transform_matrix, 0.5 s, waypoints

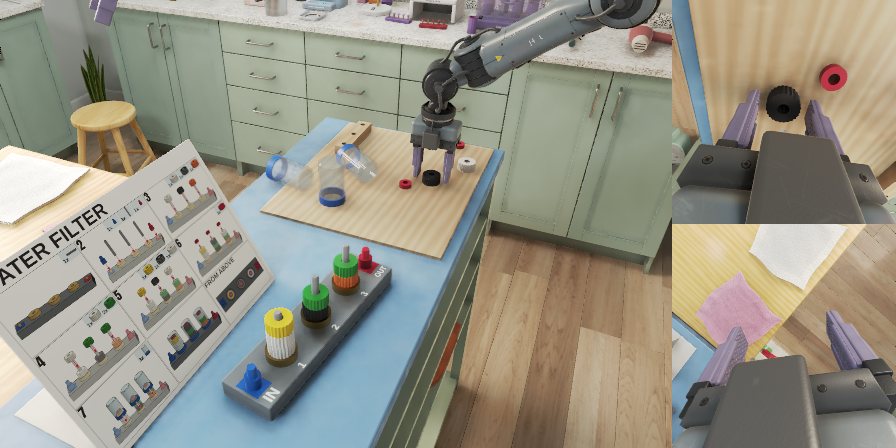R 429 -382 353, 46 -14 -88, -29 -96 0, 94. L -9 137 31, 0 0 -100, 40 -92 0, 55. Base. Camera 839 780 638, -54 -61 -58, -74 67 -1
right matrix: 0.840 -0.291 0.458 0.429 -0.253 -0.957 -0.144 -0.382 0.480 0.005 -0.877 0.353; gripper: 0.094
left matrix: 0.918 0.397 0.004 -0.009 0.397 -0.918 -0.001 0.137 0.003 0.002 -1.000 0.031; gripper: 0.055
base: 0.000 0.000 0.000

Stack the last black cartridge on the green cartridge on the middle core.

right matrix: 0.840 -0.291 0.458 0.429 -0.253 -0.957 -0.143 -0.382 0.480 0.005 -0.877 0.353
left matrix: 0.918 0.397 -0.003 -0.009 0.397 -0.918 0.004 0.137 -0.001 -0.005 -1.000 0.023; gripper: 0.032
